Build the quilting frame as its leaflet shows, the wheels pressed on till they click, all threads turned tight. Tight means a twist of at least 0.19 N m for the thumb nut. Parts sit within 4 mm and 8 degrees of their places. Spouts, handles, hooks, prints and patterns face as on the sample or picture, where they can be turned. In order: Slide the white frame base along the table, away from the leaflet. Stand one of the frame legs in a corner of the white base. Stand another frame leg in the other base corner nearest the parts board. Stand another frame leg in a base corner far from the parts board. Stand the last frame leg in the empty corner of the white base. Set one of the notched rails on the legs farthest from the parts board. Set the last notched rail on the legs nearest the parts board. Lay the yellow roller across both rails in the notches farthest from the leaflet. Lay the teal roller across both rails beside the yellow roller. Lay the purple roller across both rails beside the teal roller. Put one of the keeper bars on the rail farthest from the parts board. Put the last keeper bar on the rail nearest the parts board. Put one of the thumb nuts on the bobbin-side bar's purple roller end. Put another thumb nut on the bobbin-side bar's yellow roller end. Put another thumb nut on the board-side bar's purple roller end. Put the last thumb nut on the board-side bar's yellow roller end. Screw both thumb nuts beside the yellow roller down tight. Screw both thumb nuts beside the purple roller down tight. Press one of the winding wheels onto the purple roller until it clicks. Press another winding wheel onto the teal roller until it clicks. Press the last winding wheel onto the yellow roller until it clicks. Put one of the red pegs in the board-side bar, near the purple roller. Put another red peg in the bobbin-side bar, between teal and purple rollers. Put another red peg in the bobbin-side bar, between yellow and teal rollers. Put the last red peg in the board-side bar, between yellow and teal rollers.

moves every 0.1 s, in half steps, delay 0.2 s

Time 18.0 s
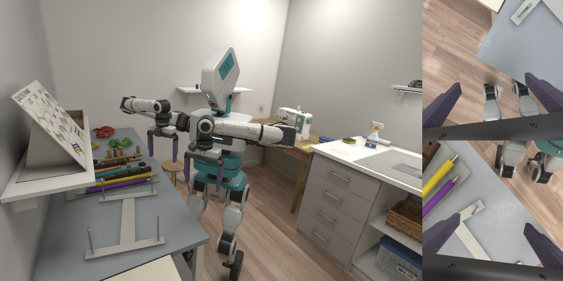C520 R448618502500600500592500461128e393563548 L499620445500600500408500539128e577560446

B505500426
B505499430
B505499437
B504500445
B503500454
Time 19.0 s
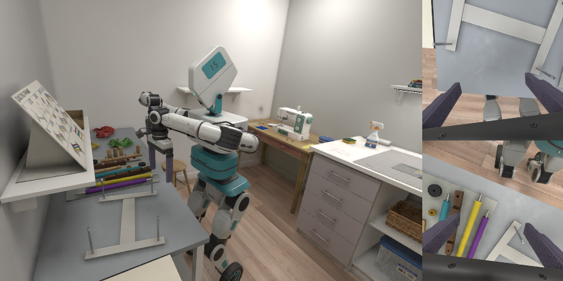C520 R431618535500600500568500426128e402563603 L455620462500600500432500574128e523560431

hold
hold
R498502503500502500460 L497502501500498500460
R483508518499508502460 L483514496499490502460
R465516537497518501460 L470528492498480503460
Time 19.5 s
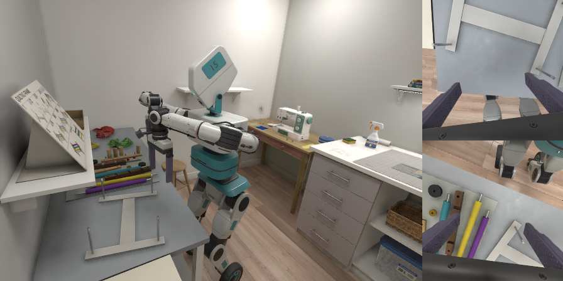C520 R431618535500600500568500426128e402563603 L455620462500600500432500573128e523560430

R450524553496528499500 L455540491499472504500
R440530561496532502460 L446544490499466504474
R439530562496534502460 L447544489499464504500
R443528560497536501477 L448542487499464504500
R444528561498536499500 L451542486499462504500
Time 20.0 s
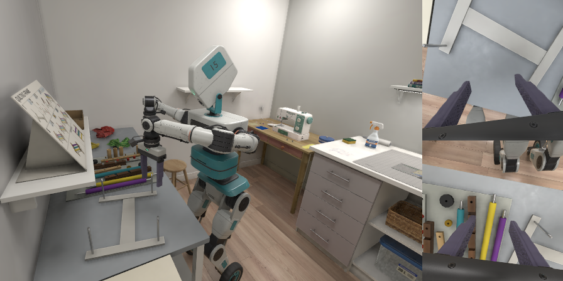C520 R419624547499600497550498413056e405572619 L444629460497600499416498555088e517563432

R445528560497536501500 L452544485501462503500
R448526559499534502500 L454544486501462503500
R450524560500534500500 L458544484501462503500
R450524560498536499500 L460546485502464501500
R453524560498536499500 L461550486502464501500
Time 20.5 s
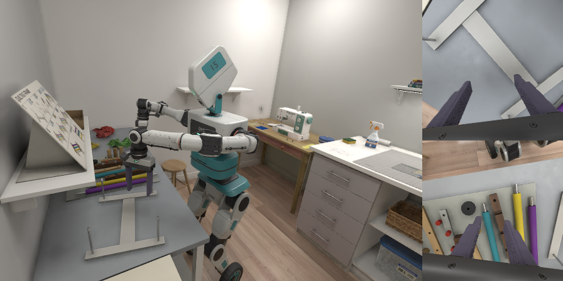C520 R405631564498600494518495402044e417585637 L431641456496600498402496521085e507570437

R453522560500536500500e535526526 L461552486502464501500
R454520561501536498500e530526523 L464554485501464498500
R455520564501536498500e530522520 L467556488502464497500
R455522566501534498500 L475558490502468497500
R458520566501534498500 L483550493501474498500
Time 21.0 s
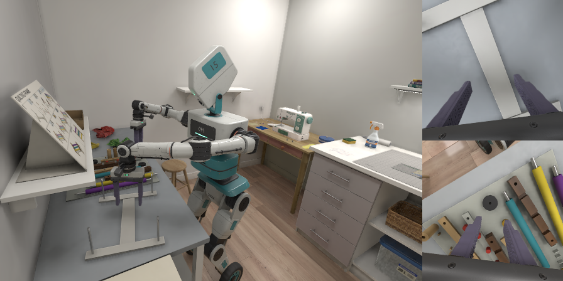C520 R392638581498600494483494402044e427592647 L421656452498600499401498486085e497579444

R459520569501536498500 L491540496500480500500
R461518572503536499500 L497522498500490500500
R464518575503536499500e521512512
R466516579503536499500e519514508
R469516582504534498500
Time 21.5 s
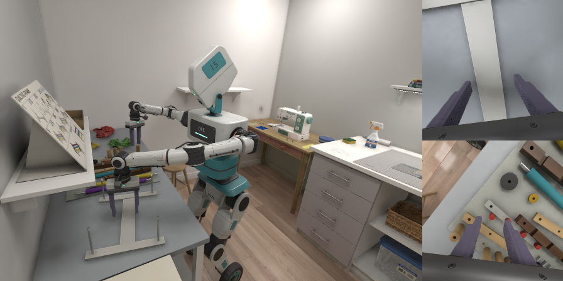C520 R380643600499600495451495413044e435595651 L417666451500600500405500468085e492587451

R477518584504532498500e523494513
R487518580506530499500e524494514
R495520562506524499500e518496510
R500522539504518501500
R501516520
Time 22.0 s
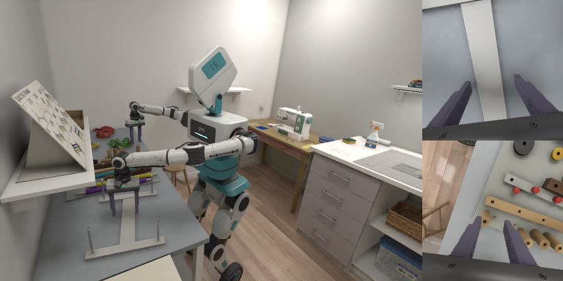C520 R374648622500600498427499432044e440596654 L417666451500600500405500468085e492587450

hold
hold
hold
L509518497
L517534497498498499500
L514536497
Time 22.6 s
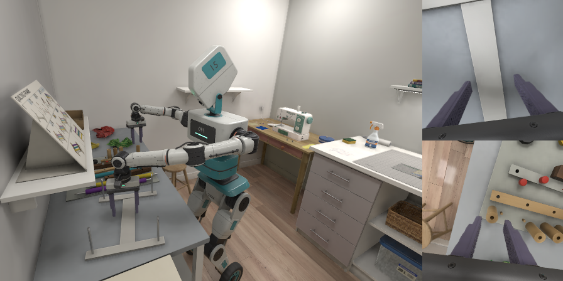C520 R374651626500600500423500436044e443596655 L417666451500600500405500468085e492587450

L506528499
L500514500
hold
L500500500
hold
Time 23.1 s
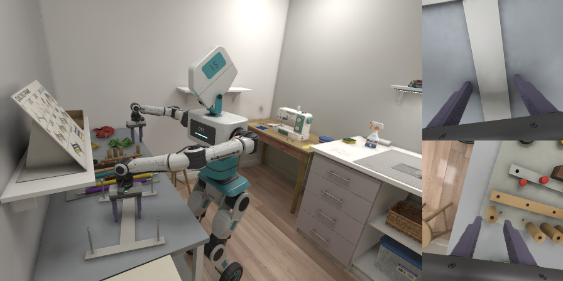C520 R374651626500600500423500436044e443596655 L420673450500600500405500468085e493590449

L500500500500500500460
L500500500500500500460
L500500500500500500460
hold
L500500500500500500474
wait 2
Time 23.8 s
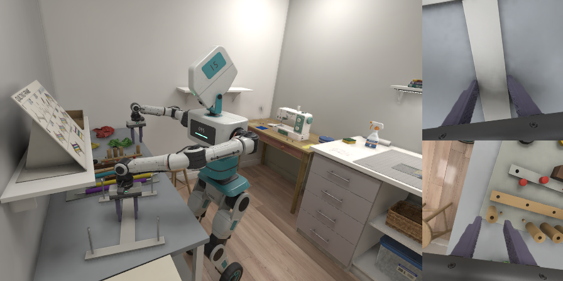C520 R374651626500600500423500436044e443596655 L420673450500600500405500468057e493590449

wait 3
L508494503
L516488508500496500500
L530486516500494500500
L540486520501492498500
L541488518501492498500e529476471
L538488519502492501500e529476471
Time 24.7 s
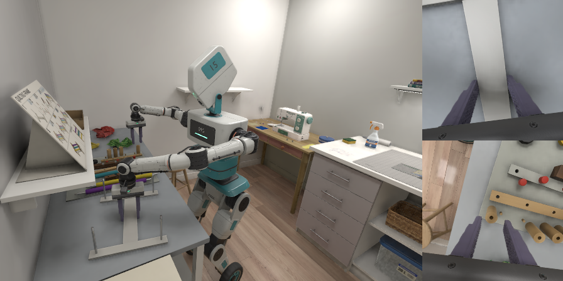C520 R374651626500600500423500436044e443596655 L423673452500600499406500465057e496589445

L540488520500492500500e526476476
L540488520501492498500
L537488520501492498500
L538492519500494500500
L540484520500494500500
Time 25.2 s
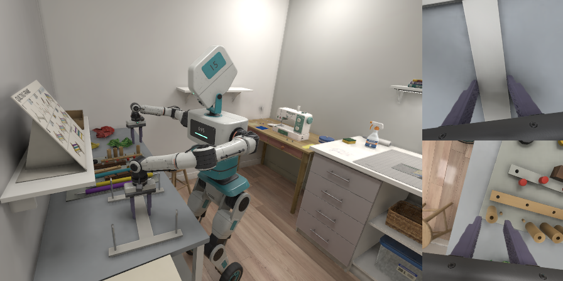C520 R374651626500600500423500436044e443596655 L434673457500600499410500457057e504584438

L540482520502492501500
L534486518502492501500
L529494515501494498500
L516498508
L506502502
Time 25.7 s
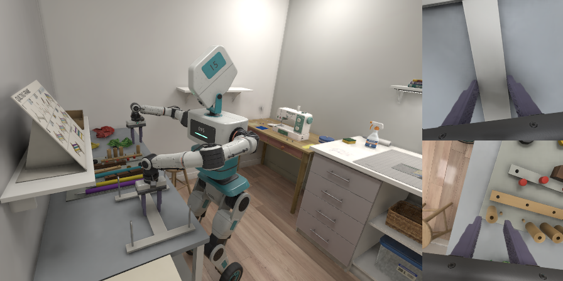C520 R374651626500600500423500436044e443596655 L445672462499600500413499450057e510580433

L502500501
hold
hold
hold
L500500500500500500524
hold
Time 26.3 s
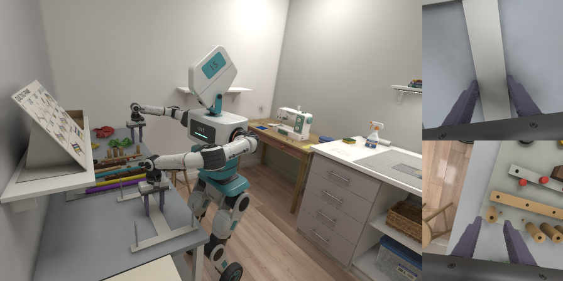C520 R374651626500600500423500436044e443596655 L447673463500600499414500449057e511581432

hold
hold
hold
hold
hold
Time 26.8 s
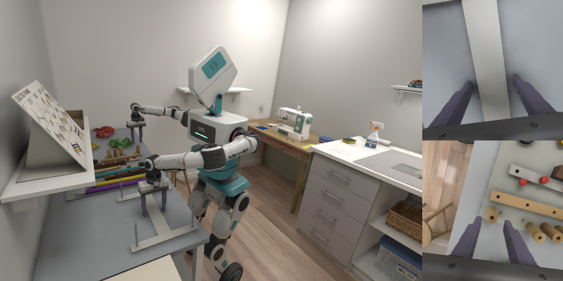C520 R374651626500600500423500436044e443596655 L447673463500600499414500449081e511581432

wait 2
R505520496 L500472500
R511540495498500499500 L503442499
R508546498 L516420494502496504500
R503542499500500500500e504510501 L535414487504492508500
R501532498 L554418476506488509500
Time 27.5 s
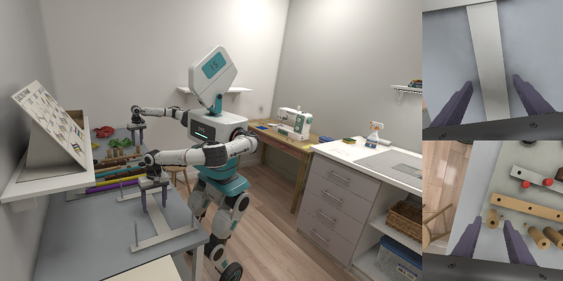C520 R376657625500600500423500436044e444596655 L448665463500600499414499449081e512578432

R498522499 L562434472506488506500
R500512500 L541462482
L513488495500498500500
L500500500
hold
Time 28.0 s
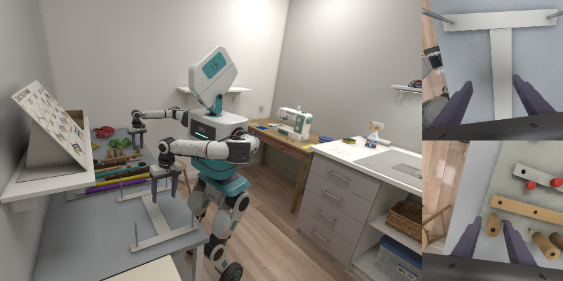C520 R376663625500600500423500436044e444597656 L460648457493600503419496442081e531569424

R500498500500500500471
R500500500
hold
hold
hold
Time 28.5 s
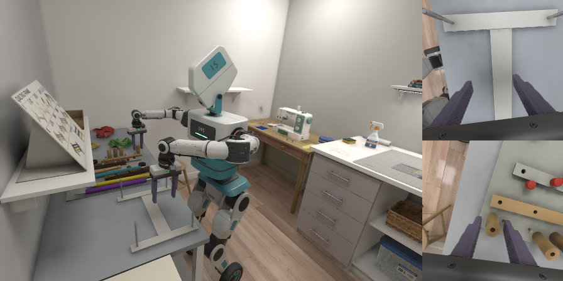C520 R376663625500600500423500436043e444597656 L459648457493600502419496442081e531569424

hold
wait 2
R501474498 L519490489501498503500
R502448489500502500500 L541478475503496507500e562490486
R511438459498508499500 L561468464503492507500
R515442431499514497500 L574464458503490507500
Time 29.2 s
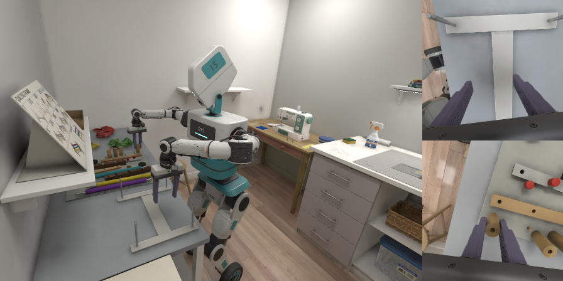C520 R376660625500600500423500436025e444597656 L462647456492600503419495441081e533569423

R517450415498516496500 L579464454503490507500
R517456407497516498500e459492479 L581468455502490504500
R519462404497518498500e457490478 L582470457502490501500
R517466403498518499500e451484472 L585472456502490501500
R517470403499518497500 L588476456501488498500
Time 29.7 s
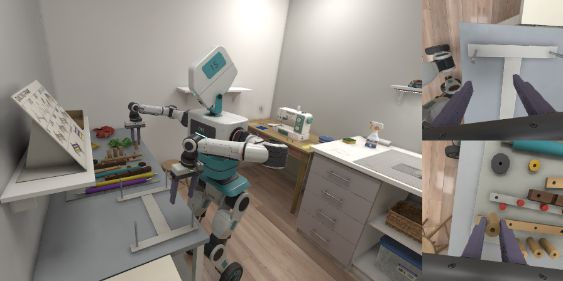C520 R380645604501600498415500447025e437595652 L483637444485599504426491434081e562569420

R517470400497520498500 L588480456502488497500
R517474400497520498500 L590484457501488496500
R517474400498520499500 L591484455500488493500
R518476401498522499500 L591486455498488492500
R517478400498522499500 L592490456499488490500
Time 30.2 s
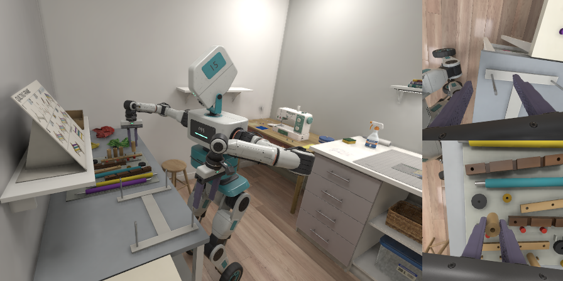C520 R384637577503600497407501464025e422588643 L507631432485599504433493426081e589577427

R517478400500522500500 L595494456499488490500
R517480400500522500500e454462428 L593498454499488487500
R517482400500522500500 L588504458497488486500
R515482399500522500500 L580508464496490488500
R517486400500522500500 L561516474498492489500
